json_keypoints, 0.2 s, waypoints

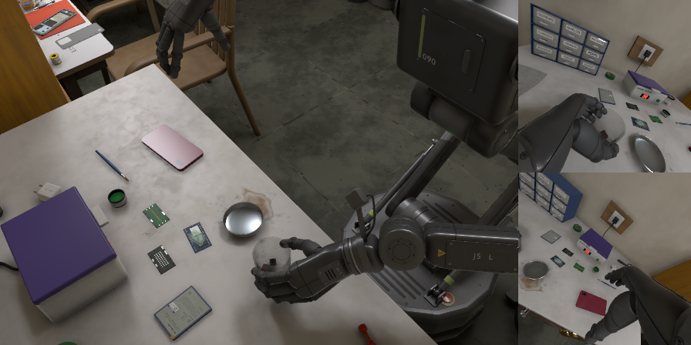R 540 -223 251, 0 0 -100, 100 0 0, 96, tips 15 -12 123, 21 106 124, 4 106 125, -13 107 122, -28 104 102. L 628 108 50, 22 -84 -50, -97 -25 -1, 59, tips 16 -11 125, 21 -85 125, 5 -85 125, -12 -82 122, -27 -81 109. Camera 851 494 784, -33 -58 -75, -81 58 -9
{"right": {"points": [539.8, -222.6, 371.1, 481.5, -222.5, 251.2, 597.5, -222.6, 250.9], "thumb": [14.9, -12.0, 123.1], "index": [21.1, 105.6, 124.2], "middle": [3.9, 106.3, 125.3], "ring": [-12.6, 106.7, 121.6], "little": [-28.2, 104.3, 102.2]}, "left": {"points": [601.1, 208.0, 110.3, 589.6, 97.6, 50.0, 666.1, 117.7, 50.4], "thumb": [15.8, -10.8, 124.5], "index": [20.9, -84.9, 125.4], "middle": [4.6, -84.9, 125.4], "ring": [-12.3, -82.2, 121.6], "little": [-27.5, -80.8, 109.3]}}

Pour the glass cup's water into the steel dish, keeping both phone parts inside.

{"right": {"points": [539.7, -222.5, 371.1, 481.5, -222.3, 251.2, 597.5, -222.5, 251.1]}, "left": {"points": [601.0, 207.8, 109.7, 588.5, 97.1, 49.4, 666.8, 117.7, 49.8], "thumb": [15.8, -9.8, 124.5], "index": [20.9, -86.9, 125.4], "middle": [4.6, -86.9, 125.4], "ring": [-12.3, -85.2, 121.6], "little": [-27.5, -83.8, 109.3]}}
